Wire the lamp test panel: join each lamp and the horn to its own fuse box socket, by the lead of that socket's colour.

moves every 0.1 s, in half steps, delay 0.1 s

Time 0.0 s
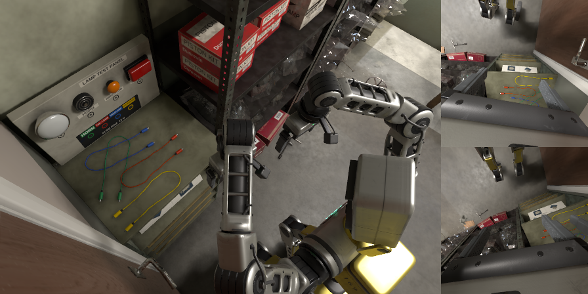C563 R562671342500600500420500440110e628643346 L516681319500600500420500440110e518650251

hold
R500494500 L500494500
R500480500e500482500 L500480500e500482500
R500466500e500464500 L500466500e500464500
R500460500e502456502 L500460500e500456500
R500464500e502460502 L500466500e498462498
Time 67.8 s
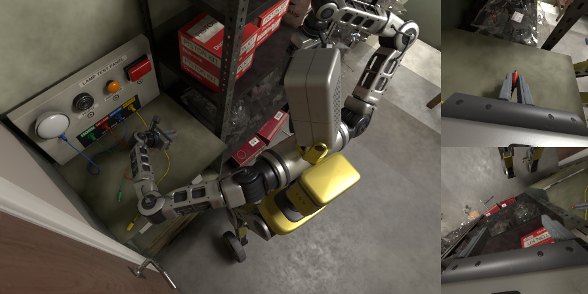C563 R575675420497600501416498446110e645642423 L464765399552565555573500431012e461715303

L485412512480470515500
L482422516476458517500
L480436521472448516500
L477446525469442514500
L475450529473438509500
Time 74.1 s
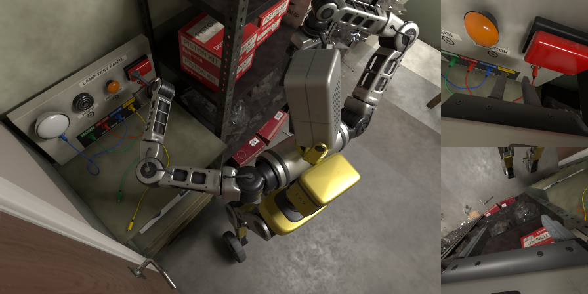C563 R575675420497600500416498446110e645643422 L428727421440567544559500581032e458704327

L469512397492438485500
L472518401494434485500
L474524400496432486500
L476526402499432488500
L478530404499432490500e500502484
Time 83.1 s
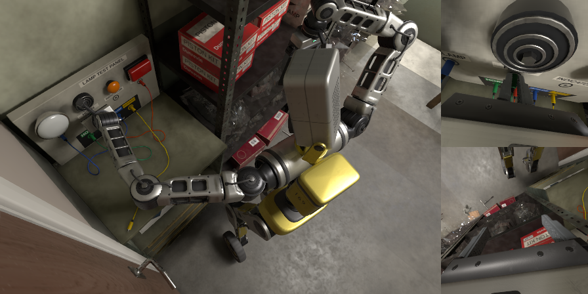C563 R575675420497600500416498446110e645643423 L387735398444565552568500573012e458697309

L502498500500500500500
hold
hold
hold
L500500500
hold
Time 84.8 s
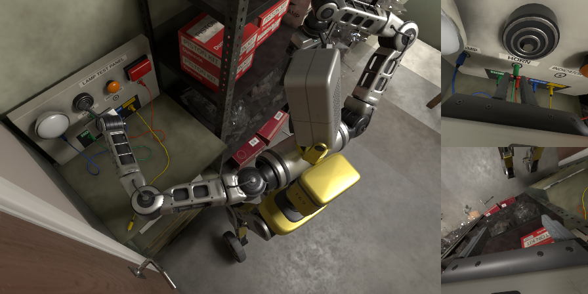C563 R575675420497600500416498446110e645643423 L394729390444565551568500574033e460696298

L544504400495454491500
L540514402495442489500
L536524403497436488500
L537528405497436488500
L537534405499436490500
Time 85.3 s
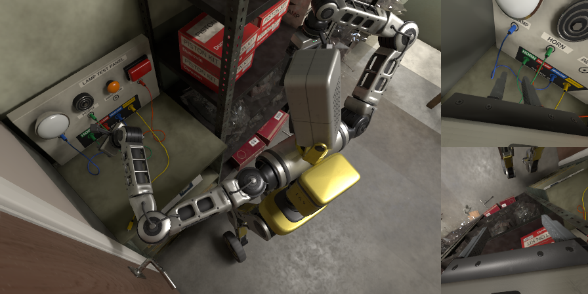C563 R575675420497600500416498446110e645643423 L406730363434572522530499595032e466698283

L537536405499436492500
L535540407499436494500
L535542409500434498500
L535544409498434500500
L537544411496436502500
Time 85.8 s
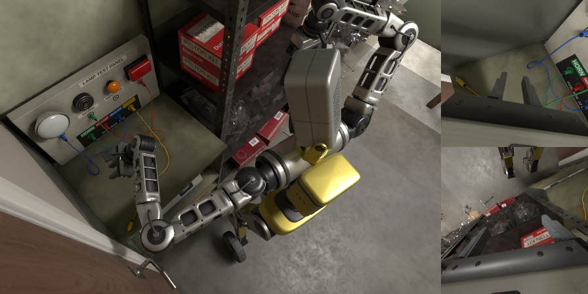C563 R575675420497600501416498446110e645643423 L416740338437575483472498596032e469699278

L536544415495434505500
L534542417493432507500
L533542421491432507500
L533540427489434507500
L532542436489442505500
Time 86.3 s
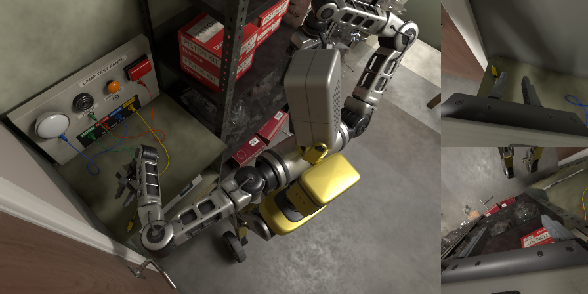C563 R575675420497600501416498446110e645643423 L425752315456571445421499562032e469699277

L527542444490454503500
L519540459494470501500
L509534479
L503524492500498500500
hold
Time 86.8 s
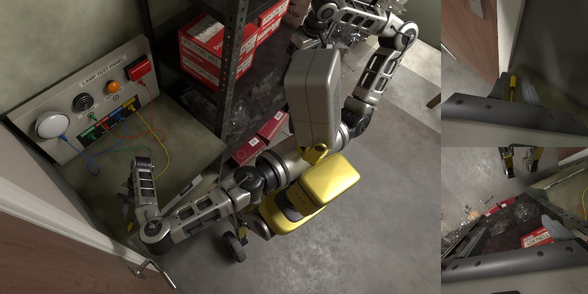C563 R575675420497600501416498446110e645643423 L431763302478565427405500530032e468700279

L500502500500500500500
hold
L500498500500500500491
L498506498500498500500
L496520497500496500500
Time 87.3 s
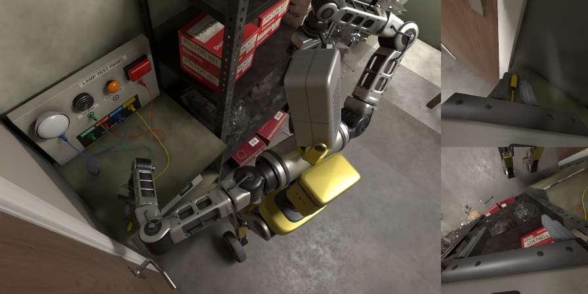C563 R575675420497600501416498446110e645643423 L431764302478565427404500529024e468700280

L495532493500496500500
L495536493500496500500
L497534492500496500500
L497528494
L500520496
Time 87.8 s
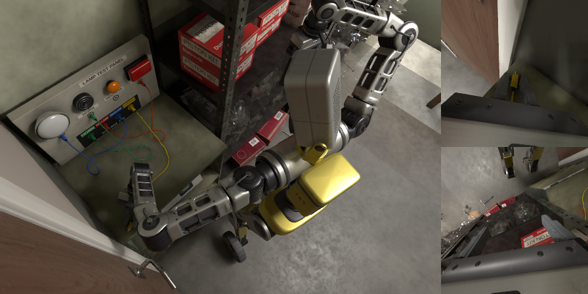C563 R575675420497600501416498446110e645643423 L430772300480565426403500526023e466702282

L500510498
L500504500500500500500
hold
hold
L500500498500500500477
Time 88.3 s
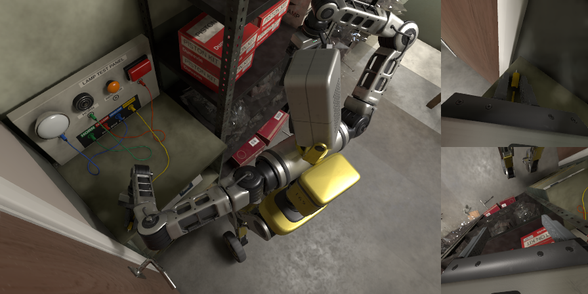C563 R575675420497600501416498446110e645643423 L430774300481565426403500526023e466702283

hold
L500500500
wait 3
L500482500
L500462498
L500434500502508500500
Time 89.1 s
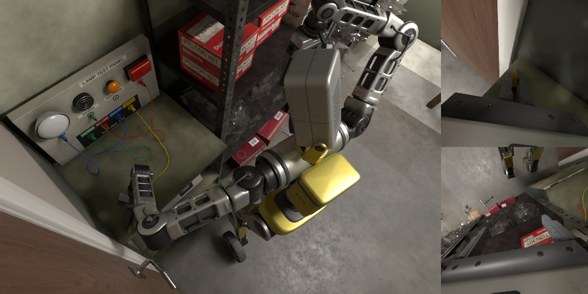C563 R575675420497600501416498446110e645643423 L430773300480565426403500526012e466702283

L499416506502518500500
L495418523504540500500
L491430541506560497500
L489446560506570497500
L489460574505572495500
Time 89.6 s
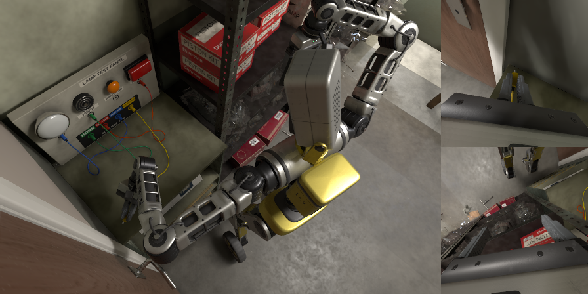C563 R575675420497600500416498446110e645643423 L429754304462568437414499552012e472698273

L487468588503570496500
L488472596503566496500
L489478604502564498500
L489482610502562500500
L490484616500560500500
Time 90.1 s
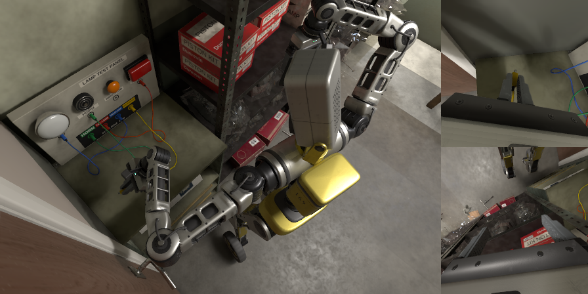C563 R575675420497600501416498446110e645643423 L426745328435571474462499593012e473697272

L490484616500558502500
L490486616500556502500
L490488618500554504500
L491488620500554504500
L491488620502552504500
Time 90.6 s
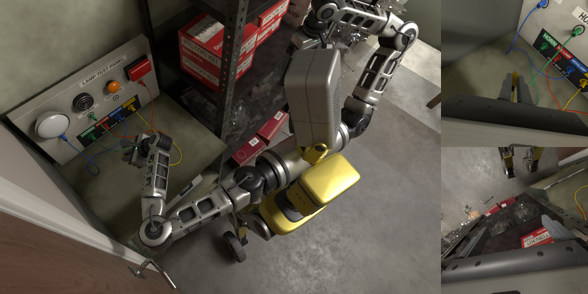C563 R575675420497600501416498446110e645643423 L423741360429570511515500599012e467699282

Re500500500 L488488618503552506500e478498549
L486490619503550506500
L485488621503544506500
L484492619502536504500
L480492603502524502500
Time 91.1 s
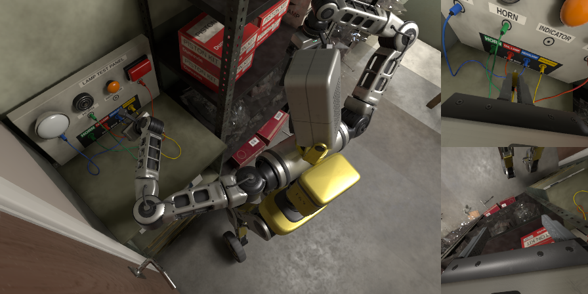C563 R575675420497600501416498446110e645643423 L420737393439566544558500581012e460700297

L478492583502514502500
L481494557
L484498534
L490502515
hold
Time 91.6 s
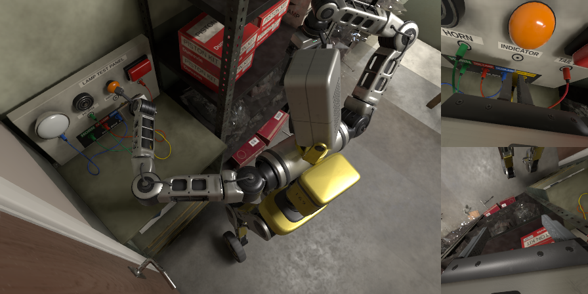C563 R575675420497600501416498446110e645643423 L415735413444565552568500573012e458700313

L498500498
hold
L498500500
L489496507
L482494516
L482494518
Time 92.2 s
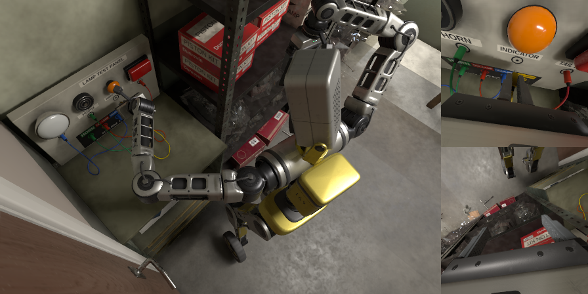C563 R575675420497600501416498446110e645643423 L413735414444565552568500573012e458701315

L486498514
L487498512
L489500509e499492512
L489500509
L487498512
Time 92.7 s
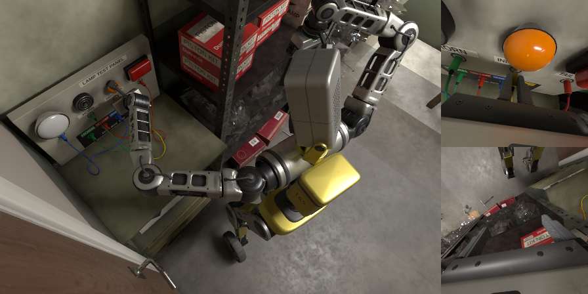C563 R575675420497600501416498446110e645643423 L409735418444565552568500573012e458700319

L485500512
L482500514
L480500517
L480500519
hold
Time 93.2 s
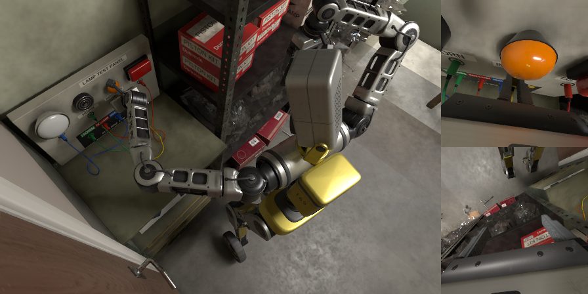C563 R576675419497600501416498446110e645643423 L408735419445566551568500573012e458699322

hold
hold
hold
L487500512
L495500505
L500500500
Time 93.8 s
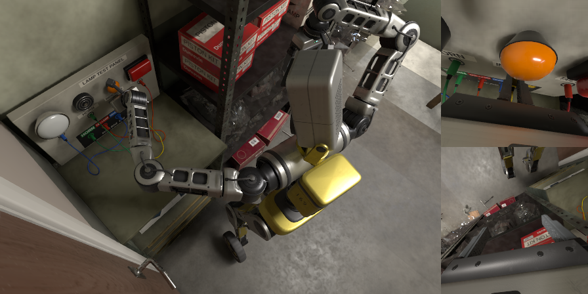C563 R576675419497600501416498446110e645643423 L408735419445567550568500573012e458699323

L505500495
hold
hold
hold
L502498498500500500500
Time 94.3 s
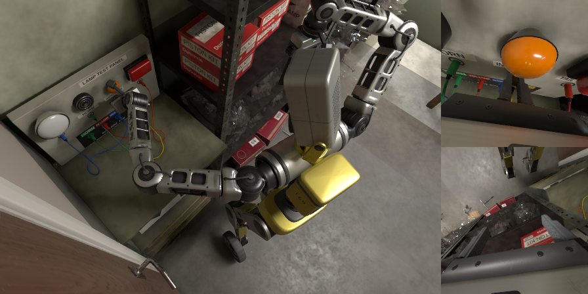C563 R575675420497600500416498446110e645643423 L408735419444564552568500573012e457700321

L502498498
hold
hold
L500500500
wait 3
L500500498500500500511
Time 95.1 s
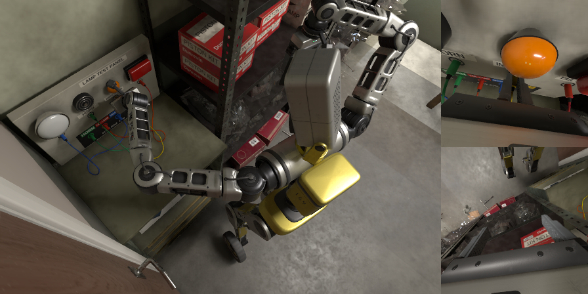C563 R575675420497600501416498446110e645643423 L408735419444564552568500573012e458700321

hold
hold
hold
L504498498
L513490488500500498500
L525478477
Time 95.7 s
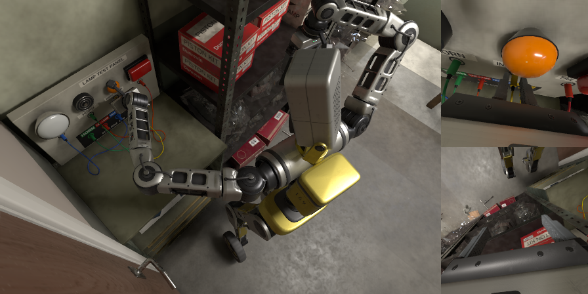C563 R575675420497600501416498446110e645643423 L408735419444564552568500573023e458700321

L542464463
L554458449502500502537
L565458438504500503500
L569464435505500505500
L563474440505500505500
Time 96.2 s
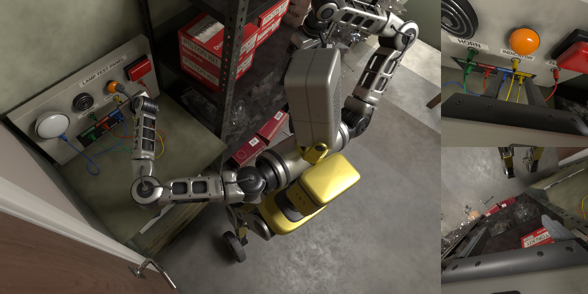C563 R575675420497600500416498446110e645643423 L420726408443563553568499573060e458698307

L554482451505500505500
L538490465
L524496479
L511498491500500500500
hold
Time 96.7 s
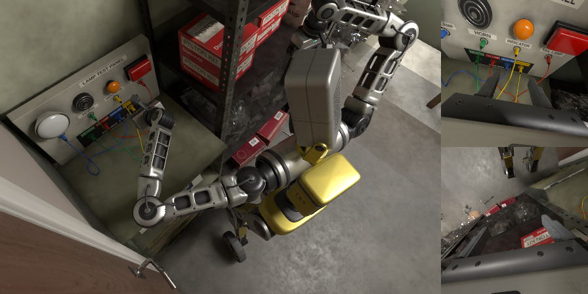C563 R575675420497600500416498446110e645643423 L433721396441559555568500573060e461698294

L500500500
hold
hold
hold
hold
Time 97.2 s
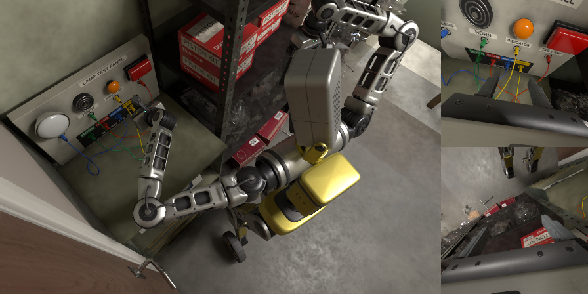C563 R575675420497600501416498446110e645643423 L433721396441559555568500573060e461698294

hold
hold
hold
hold
hold
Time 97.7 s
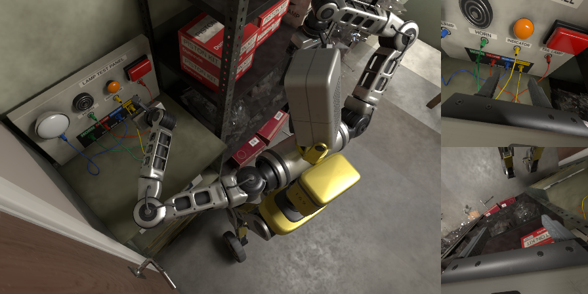C563 R575675420497600501416498446110e645643423 L433721396441559555568500573060e461698294

done
